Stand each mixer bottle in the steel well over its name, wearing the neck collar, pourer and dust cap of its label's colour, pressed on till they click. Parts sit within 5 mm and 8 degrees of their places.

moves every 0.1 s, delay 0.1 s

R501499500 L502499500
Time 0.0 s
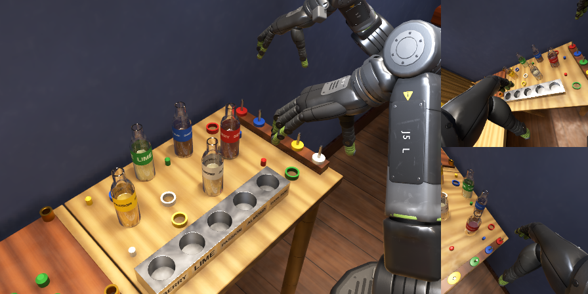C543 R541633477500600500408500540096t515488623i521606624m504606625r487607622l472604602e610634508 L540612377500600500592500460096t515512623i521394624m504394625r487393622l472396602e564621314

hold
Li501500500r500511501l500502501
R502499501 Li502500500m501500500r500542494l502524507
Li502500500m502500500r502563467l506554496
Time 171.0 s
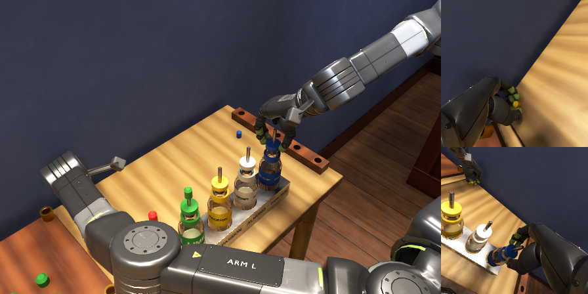C543 R530648415499600500427499569029t514524624i525568625m506568625r490543556l478542551e616592440 L420690410500600499537499407017t515469624i523438625m506437625r490460566l478461560e475626327

R501473500t500494500i500506500m500506500r500499502l500499501 Lt500496500i500505500m500504500
R501463501t500493500i500508500m500508500r500498504 Li500505500m500504500
R500462505i499506500r500497505l501498505 L502496499t500496500i500505500m500504500
R497476516500499500500t501498500i499503500r500499506l501499503 L505485498t500501500m500499500
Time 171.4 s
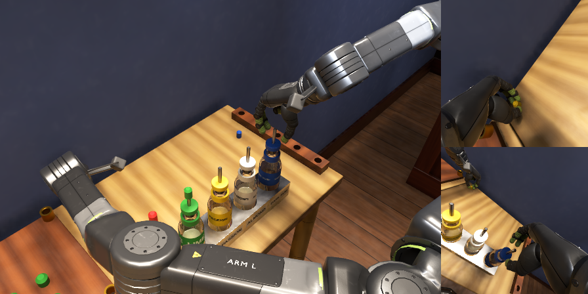C543 R530637415499600500427499569042t514518624i525575625m506575625r490542559l478541552e618587438 L420690409500600499537500407009t515467624i524443626m506442625r490460566l478461560e475626327

R494494529 L511473497t500493498i500502499m500502499r500500499l501500499
R491512539500499499500r500501503l500500502 L525464494500501500500t501486495i499504497m500505497r500500497l501499497
R489523543500498500500m501500500r500500502 L539464490500501500500t502484495i499505497m499507497
R488529545500498500500 L547464487501501500500i498507497m499507497r500500497l501500497e499473459
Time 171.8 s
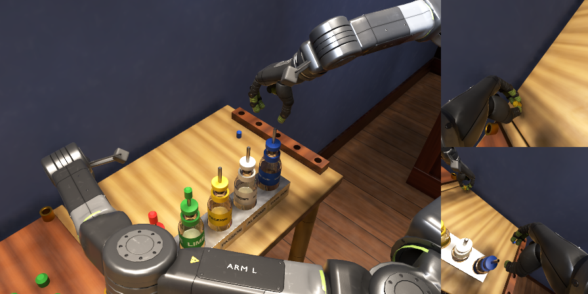C543 R527636428500600500426500568045t515517624i524576625m506577625r490541564l479539556e620592441 L427679408500600500536500407006t515464624i524444625m507442625r490460564l479461558e474618316

R489530544500498501500r500499501l500500502 L549465486501502500500t502486495m499508496r500500497l501500498e502479461
R489531543500498501500r500499501 L550465486i498508497l500500498e503485467
R489532543l500500502 L549466486500502500500r500500497l500500498e504488471
R489535543500498500500 L549466486500502500500m500507497l500500498
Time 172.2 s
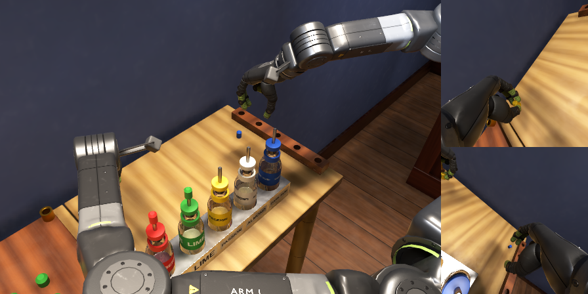C543 R521649446500600500424500565045t515517624i524576625m507577625r490540565l478539558e619602445 L446665402499600501535502406005t515463623i523444625m506442624r490460561l479461555e475610302

R490536540 L549466487501502500500r500499497l500499498
R490538537501498500500 L549465487
R491540533501498501500 L549465487500502499500
R493542527 L548466486500502499500r500499498l500499498
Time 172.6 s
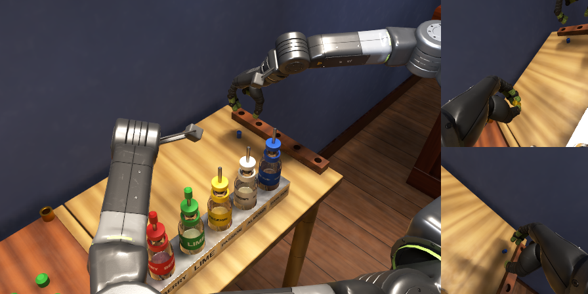C543 R517665463501600500422501563045t515517624i524576625m507577625r490540566l478539559e615614446 L466652396498600503533504406005t515463623i523444625m506442625r490459558l479460553e477608293

R496541520500499501500 L549466487500502500500
R498533510 L549465487500502500500e504489493
R499523503 L548466487500502500500r499499499e505484496
R501511500 L547468487
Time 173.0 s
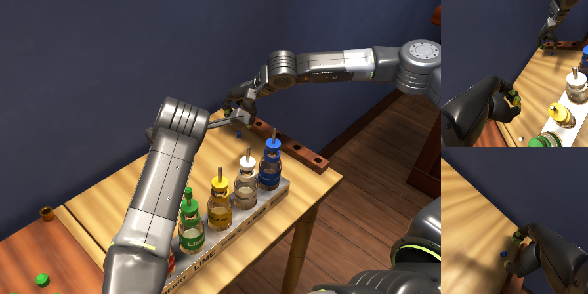C543 R515680470501600499422501562045t515517624i524576625m507577625r490540566l478539559e612622445 L485638391498600504530505405005t515463623i523444625m506442625r490458556l478459551e478604289

L542474489500501499500
L530488493500501499500
L518500496
R500499500 L508503498
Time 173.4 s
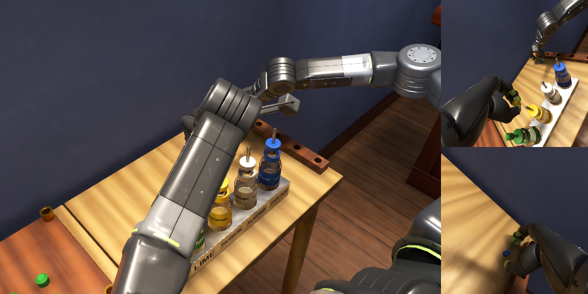C543 R515682470500600499422500562045t515517624i524576625m507577625r490540566l478539559e612623445 L500630387498600505529505404005t515463623i523444625m506442625r490458556l478459551e479600289

L503501499
R501498500
hold
hold
hold
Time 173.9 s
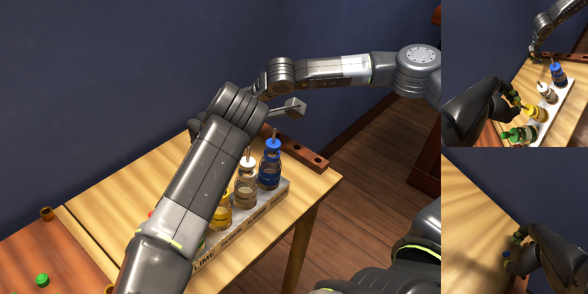C543 R515682470500600499422500562045t515517624i524576625m507577625r490540566l478539559e612623445 L501631386499600505529505404005t515463623i523444625m506442625r490458556l478459551e479600289

Rt500503500i500496500m500496500 L502499500
R501501500t500505500i500495500m500495500 L502500500
R502503500t500505500i500495500m500495500 L502501500501500500500
R502504500501500500500t500504500i500495500m500495500 L502502499
R502504501t500504500i500496500m500495500 L501502499
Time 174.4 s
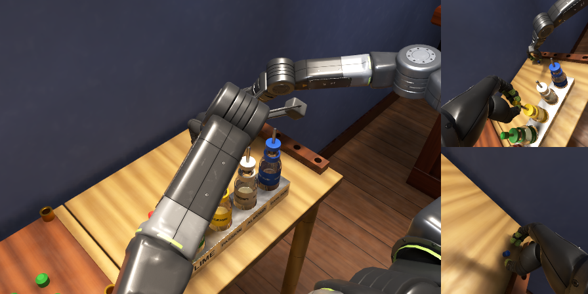C543 R515683470500600500422500562035t515521624i524571625m507572625r490540566l478539559e612623445 L501632386499600505529505404005t515463623i523444625m506442625r490458556l478459551e479601289

R501504501t499500500i500499500m500499500 L501501499501500499500
R501505501t500505499i500497499m500497499l501500500 L502501500
R501504500t500502500i500499500m500499500 L502501500
R502504499t500505499i500497499m500497499 L502502500
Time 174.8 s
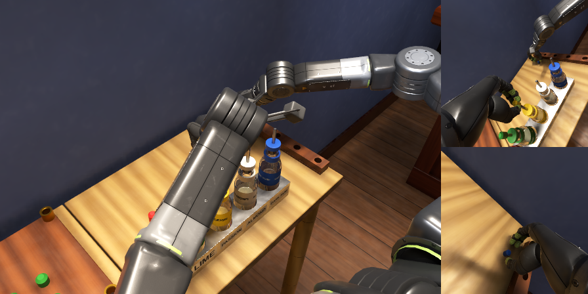C543 R515686471500600500422500562028t515525624i524567625m507568625r490540566l479539559e612625445 L501633386500600506529506404005t515463623i523444625m506442625r490458556l478459551e479602288

R502504499t501510498i499495499m499495499r500501498l500500498 L501503499
R502504500t500499500i500501500m500501500r500500501l500500501 L501504499
R501504500t500497501 L501504499
R501504500 L502504500
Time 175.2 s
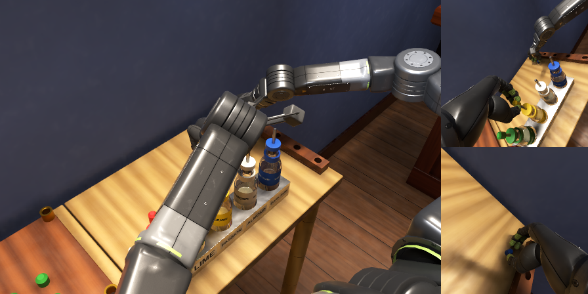C543 R515688471500600500422500562021t516530623i523565625m506566625r491540565l479539559e612626445 L501635386500600506529506404005t515463623i523444625m506442625r490458556l478459551e479603288

R501504500 L502504500
R501503500 L502504500
L502504500
L502504500t503487496i498509497m500508497r500499500l500499500
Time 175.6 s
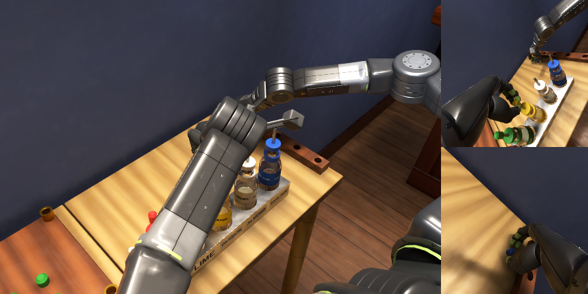C543 R515690471500600500422500562026t515526624i524568625m507568625r490540567l479539560e611627445 L501637386500600506529506404005t515463623i523444625m506442625r490458556l478459551e479604288

L501503500
L501503500
L502504499
L502506499
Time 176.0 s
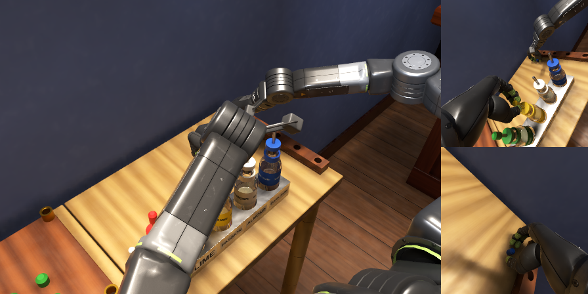C543 R515690471500600500422500562026t515526624i524568625m507568625r491540567l479539560e611627445 L501638386500600507529506404005t515464624i523445625m506443625r490457556l478458551e479604287

L501499500500500500500
hold
hold
hold
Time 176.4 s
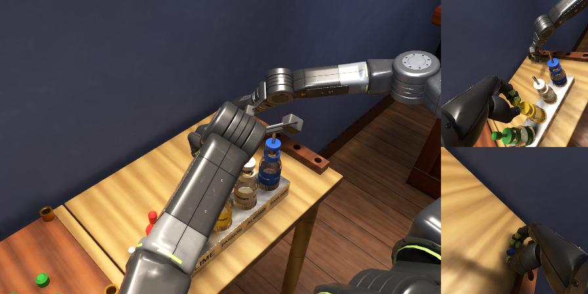C543 R515690471500600500422500562026t515526624i524568625m507568625r491540567l479539560e611627445 L501638386500600507529506404005t515464624i523445625m506443625r490457556l478458551e479604288

Lt503485495m500506497
hold
Rt500503500i500499500m500498500 Lt502488496i499506498m500505498
R501500499t500505500i500496500m500496500 L502498499t501495499i500502499m500502499
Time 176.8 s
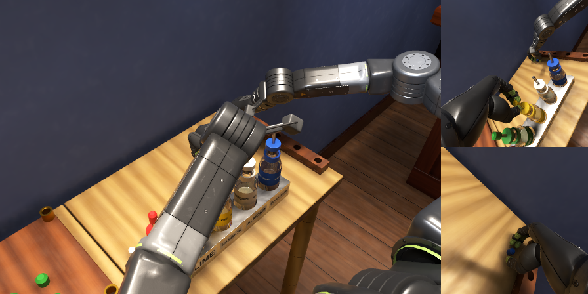C543 R515690471500600500422500562026t515526624i524568625m507568625r490540567l479539560e611627445 L501638386500600507529506404005t515464624i523445625m506443625r490457556l478458551e479604288

Rt500505500m500496500 Lt500501500i500499500m500499500
R501500498t500505500i500496500m500495500 Lt500501500
Rt500504500i500496500m500495500 L502497500t500502500i499498500m500499500
Rt500504500i500496500m500495500 L502488500t500502500i500498500m500498500
